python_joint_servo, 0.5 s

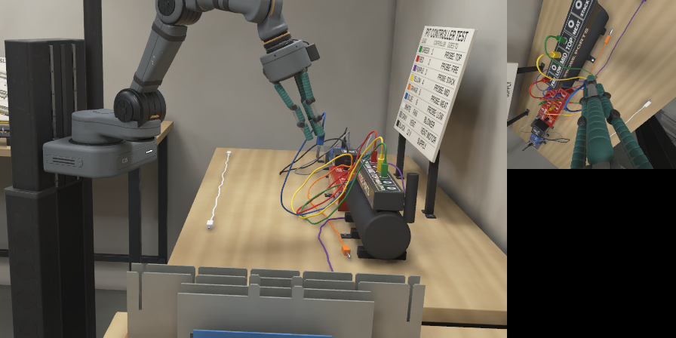R joints 14 1 20 78 -6 71 -40, 689 -97 1101, 41 11 -90, 4 -99 -10, 16. Torso joints 728. Base. Camera 1033 -1457 1347, -33 92 -23, 94 34 3
arm.servo_j([0.238, 0.017, 0.346, 1.359, -0.100, 1.245, -0.698])
arm.gripper.move(0.016)
torso.move(0.728)
base.move(0.000, 0.000, 0.000)

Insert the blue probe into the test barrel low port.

arm.servo_j([0.134, 0.032, 0.444, 1.257, 0.052, 1.131, -0.450])
arm.gripper.move(0.000)
